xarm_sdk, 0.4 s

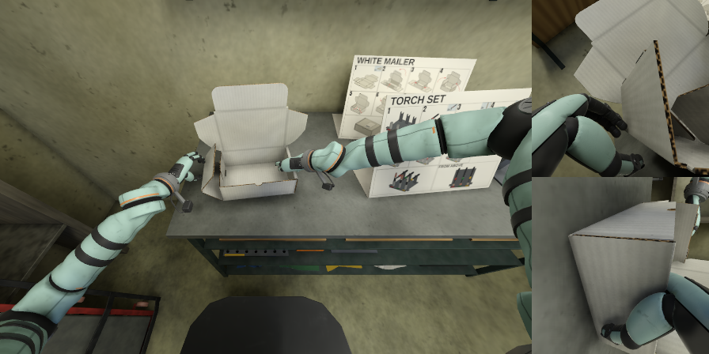R 569 -73 27, 69 2 -73, -6 100 -2, 15, tips 13 25 104, 17 53 105, 3 52 105. L 522 210 65, 58 -21 -79, -78 15 -61, 34, tips 13 -16 105, 17 -63 105, 3 -63 105. Base. Head 0 43. Camera 146 2 488, 63 0 -78, 0 -100 0
right.set_servo_cartesian([568.7, -72.8, 27.4, -178.2, 43.3, -175.4])
right.set_gripper_position(153)
right.move_thumb(12.8, 25.3, 104.4)
right.move_index(17.3, 52.5, 105.2)
right.move_middle(3.4, 52.3, 105.1)
left.set_servo_cartesian([522.0, 210.5, 64.6, -142.1, -4.4, -104.5])
left.set_gripper_position(362)
left.move_thumb(13.1, -16.1, 104.6)
left.move_index(16.7, -63.3, 105.1)
left.move_middle(3.2, -62.7, 105.0)
base.move(0.0, 0.0, 0.0)
head.move(0.0, 43.0)

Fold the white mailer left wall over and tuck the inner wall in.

right.set_servo_cartesian([569.8, -73.3, 23.0, -178.5, 44.3, -175.5])
right.set_gripper_position(134)
right.move_thumb(12.8, 26.6, 104.1)
right.move_index(17.2, 52.2, 104.9)
left.set_servo_cartesian([535.6, 164.0, 80.9, -136.0, 14.9, -121.8])
left.set_gripper_position(357)
left.move_thumb(12.4, -15.5, 104.7)
left.move_index(18.5, -62.3, 106.0)
left.move_middle(2.6, -63.1, 104.9)
